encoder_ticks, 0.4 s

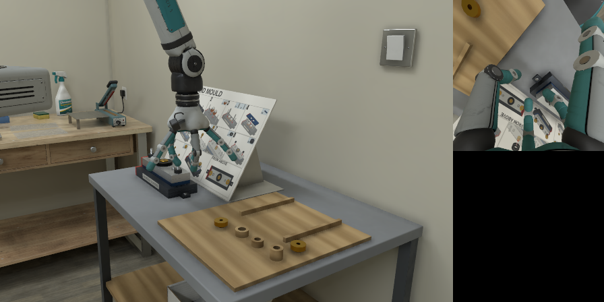R joints 25 40 115 -3 25 -76, 479 -203 110, 0 -2 -100, 60 80 -2, 53, tips 0 -34 147, 109 -36 132, 21 29 147, -20 27 147, -109 -35 132. Torso joints 841. Base. Camera -347 -787 413, 84 48 -26, 50 -87 1
2336,2505,3356,2019,2327,1181,53,0,-34,147,109,-36,132,21,29,147,-20,27,147,-109,-35,132,841,0,0,2048

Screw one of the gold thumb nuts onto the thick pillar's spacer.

2497,2517,3350,2034,2322,1006,53,0,-34,147,112,-37,130,21,28,147,-20,28,147,-113,-37,130,841,0,0,2048
